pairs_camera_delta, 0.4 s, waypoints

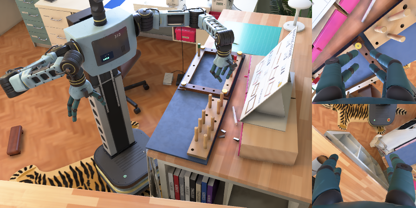R -274 16 1231, 8 72 69, 78 -47 40, 112, tips 19 -66 131, 19 66 131, -19 66 131, -19 -66 131. L 324 -136 1529, 9 72 69, -87 40 -30, 25, tips 19 20 131, 19 -21 131, -19 -20 131, -19 21 131. Base. Camera 2049, -9 -72 -69

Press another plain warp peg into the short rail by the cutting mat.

R: position x=-1 y=+0 z=+0 thumb thumb_x=+0 thumb_y=+0 thumb_z=+0 index index_x=+0 index_y=+0 index_z=+0 middle middle_x=+0 middle_y=+0 middle_z=+0 ring ring_x=+0 ring_y=+0 ring_z=+0 | L: position x=-16 y=+51 z=-40 rotation rx=+0.0 ry=+5.0 rz=+4.7 grip=-1 thumb thumb_x=+0 thumb_y=+0 thumb_z=+0 index index_x=+0 index_y=+1 index_z=+0 middle middle_x=+0 middle_y=+0 middle_z=+0 ring ring_x=+0 ring_y=+0 ring_z=+0 | base forward=+0 left=+0 turn_left=+0.0
